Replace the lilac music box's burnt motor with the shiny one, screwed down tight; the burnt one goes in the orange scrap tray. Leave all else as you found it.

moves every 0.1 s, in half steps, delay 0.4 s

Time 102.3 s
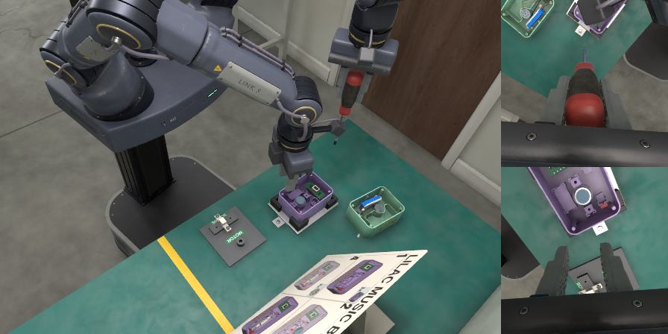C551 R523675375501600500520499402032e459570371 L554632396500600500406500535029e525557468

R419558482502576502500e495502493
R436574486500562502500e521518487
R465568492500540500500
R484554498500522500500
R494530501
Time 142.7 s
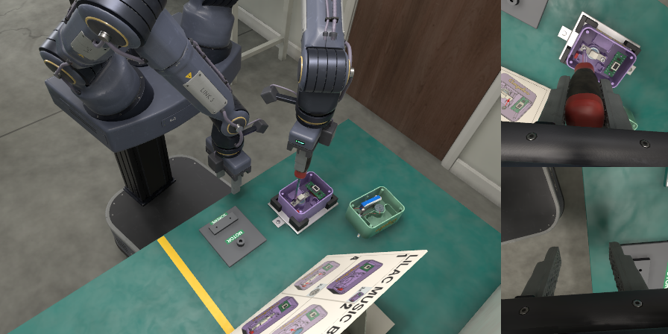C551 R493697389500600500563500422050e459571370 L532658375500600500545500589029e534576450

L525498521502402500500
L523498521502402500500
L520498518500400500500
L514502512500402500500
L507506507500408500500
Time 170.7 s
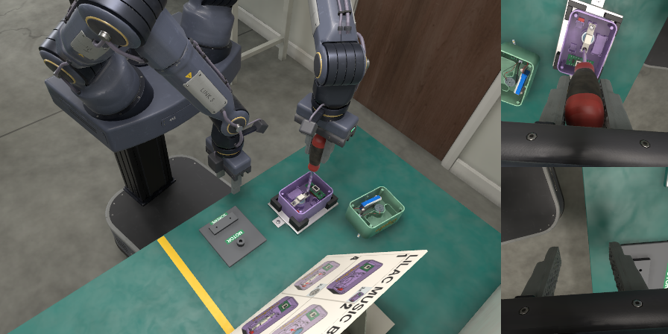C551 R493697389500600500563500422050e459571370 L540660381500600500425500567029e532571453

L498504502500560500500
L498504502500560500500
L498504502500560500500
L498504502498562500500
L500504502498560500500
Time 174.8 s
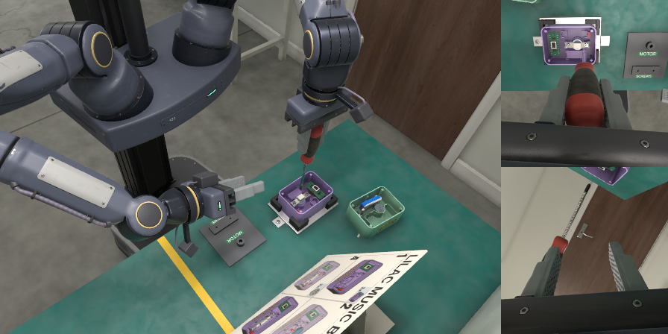C551 R507658361580525554441548565050e395599341 L534646375501600499417501445029e518563449

R525494519514500502500
hold
R499498504500500500500
R498500502
hold
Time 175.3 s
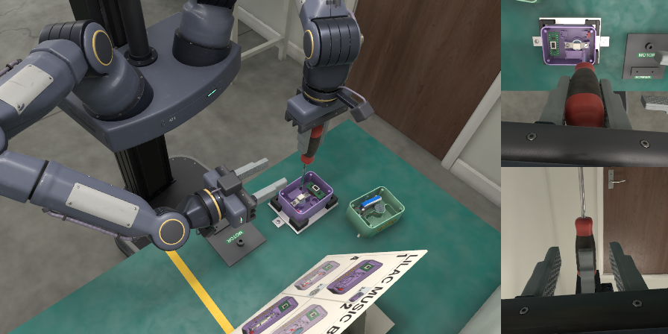C551 R518652364583501555445502583050e403609337 L534646375501600499417500444029e518563449

hold
R501498504 L501498504
R503498506
L501498506
R501498504
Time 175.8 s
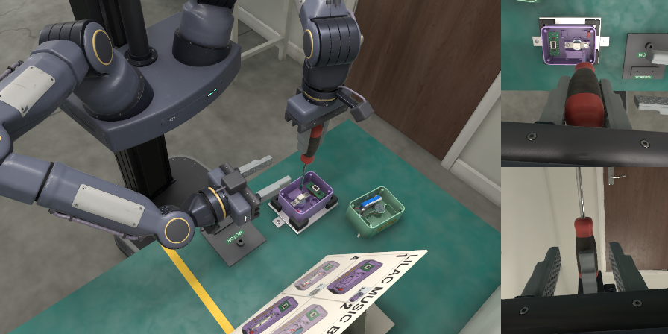C551 R519652365583500555445500583050e404610337 L534646375501600499417500444029e518563449

L501498504
hold
R511498511
R533498524e524518495
R551498536500502500500
R555498539
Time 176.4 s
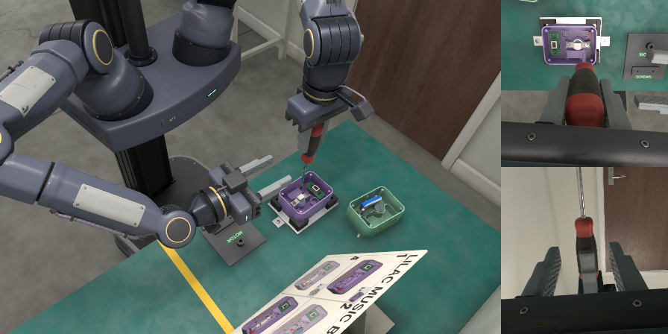C551 R519652365583500556444500583050e404610337 L534646375501600499417500444029e518563449

R553498540
R549498536
R534498526500500500460
R516498514500500500460
R502498504500500500460
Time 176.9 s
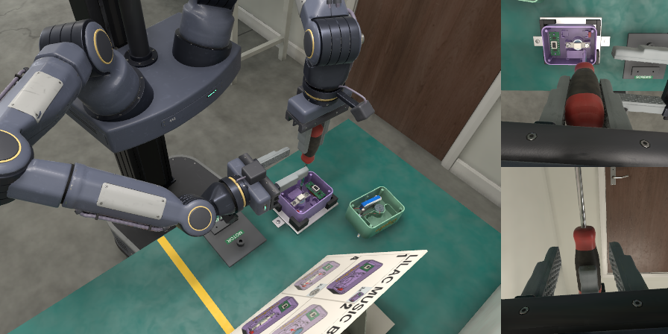C551 R530652372584500555445500584050e410614335 L534646375501600499417500444029e518563449

hold
R498500502498500500460
R500500502498500500471
hold
hold
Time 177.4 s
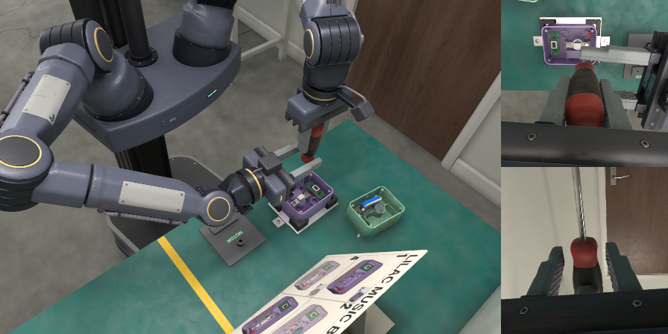C551 R536652376583500555445500583035e417617335 L534646375501600499417500444029e518563449

hold
hold
hold
hold
L499498504502500500527
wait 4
L500498502
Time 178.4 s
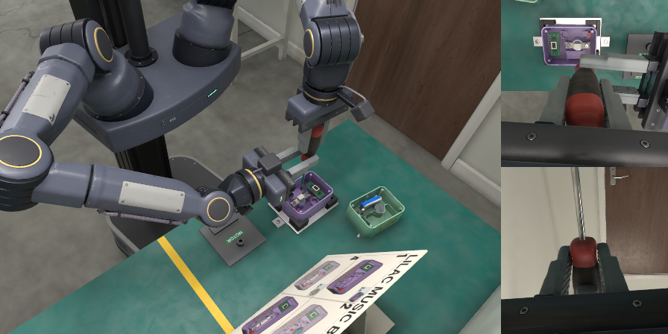C551 R535652376583500555445500583026e417617335 L534646375501600499417500444029e518563449

hold
hold
L501484504
L501460504
L500434502
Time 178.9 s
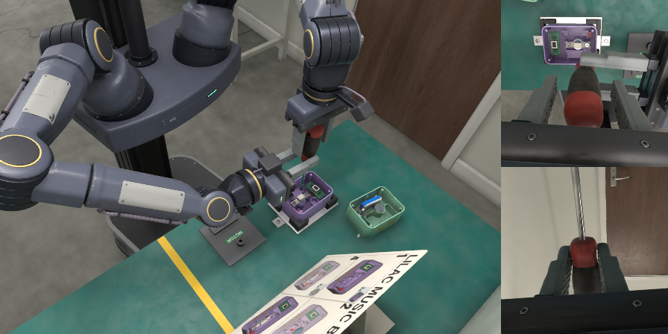C551 R536652376583500555445500583026e417617335 L534646375501600499417501444056e518563449

L498420502
R487504496498500502500 L500412502
R466512484495500507500 L500406502
R437522468490500513500 L500410502
R412530455483500522500 L498426502
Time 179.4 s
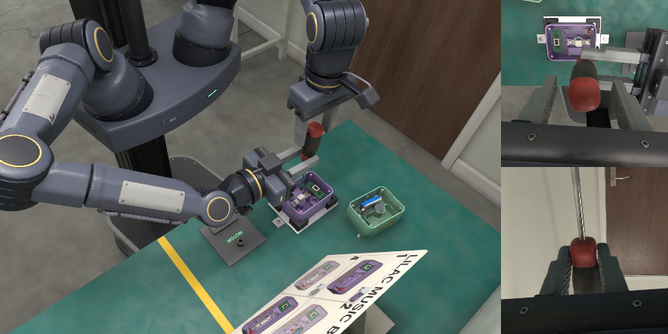C551 R536652376583500555445500583026e417617335 L534639375501600499417501444056e517562450

R394532445478500531500 L499454504
R384532440471498538500 L501478504
R379528439467498544500 L501494504
R377526437466498549500e482380561
R374526431462498551500
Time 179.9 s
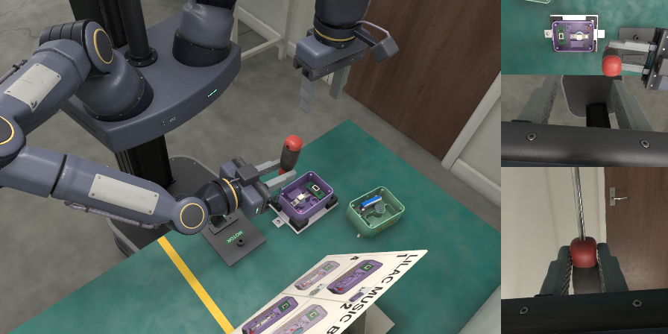C551 R521657368583515554445501584026e409607337 L534616375501600499417501444056e514559452

R375526433462496553500
R372528430461496555500
R370530430459496558500
R372540432459496558500
R374552431459498558500
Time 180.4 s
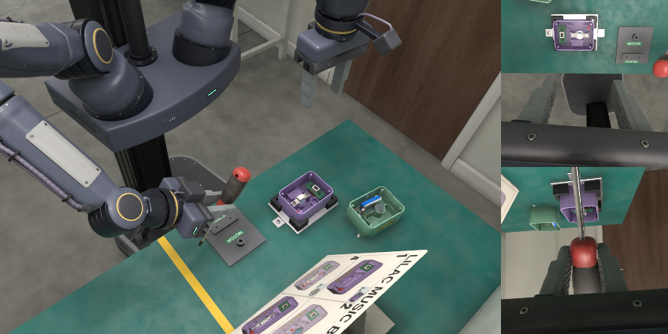C551 R490665351567560544443503582026e401577350 L534614375501600499417501444056e514559452

R391570439464498553500
R409592451468496546500e550518478
R440600469474496536500e556534463
R470592486483498522500
R492574497491498511500
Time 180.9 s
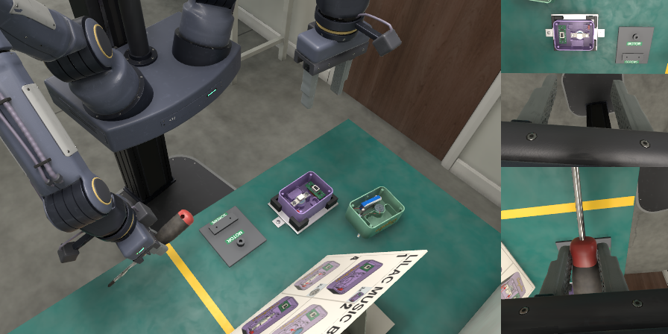C551 R458676334527594518440502580026e407562363 L534614375501600499417501444056e514559452

R500558502497498504500
R502548504498500502500
R502542504
R501530504
R501516504
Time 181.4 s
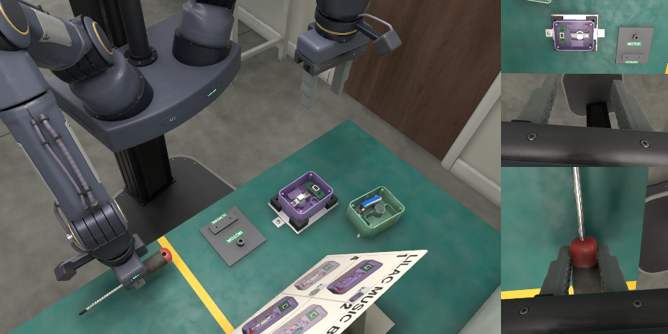C551 R447698328505600504438500579026e419569355 L534615375501600499417501444056e514559452

hold
hold
hold
R502502500500498500514
R502500498
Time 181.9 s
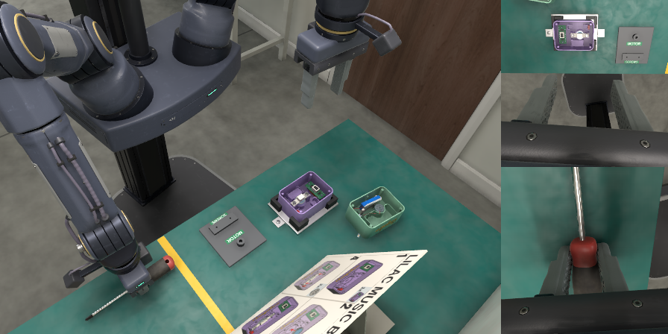C551 R448706328505600504438500579026e423576350 L534614375501600499417501444056e514559452

R502482498498498500500
R501456496
R498426498
R496404501
R496400501
R496408501
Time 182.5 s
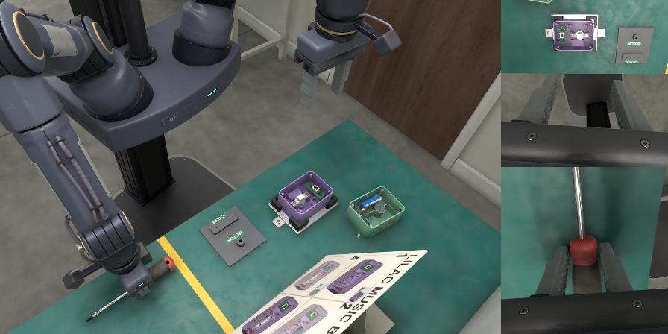C551 R448704328504600504438500578039e423575351 L534615375501600499417501444056e514559452

R496424501
R498446500e479480525
R498470500
hold
hold
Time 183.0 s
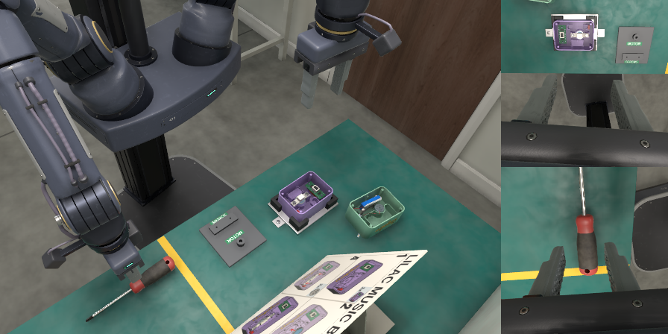C551 R447681327505600503438501578040e416561362 L534614375501600499417501444056e514559452

hold
hold
hold
hold
hold
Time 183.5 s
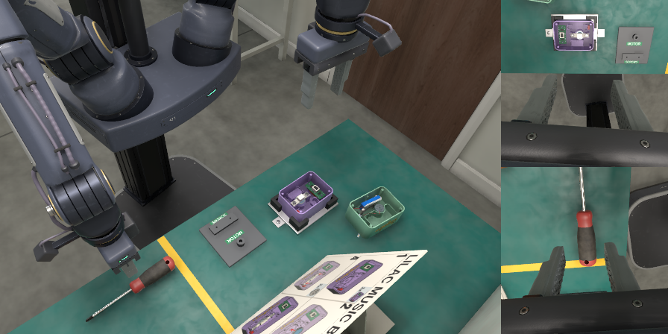C551 R447676327504600503438500578040e413558366 L534615375501600499417501444056e514559452

hold
hold
hold
hold
hold
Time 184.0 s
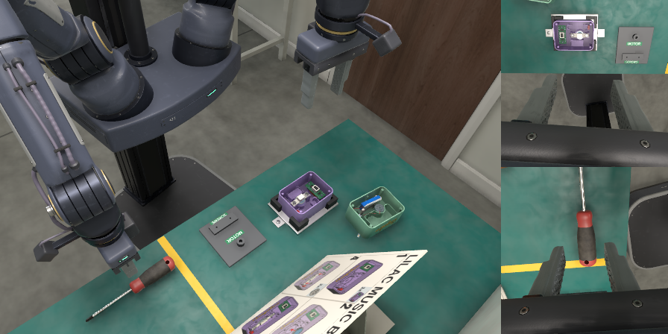C551 R447676327504600503438500578040e413558366 L534615375501600499417501444056e514559452

done
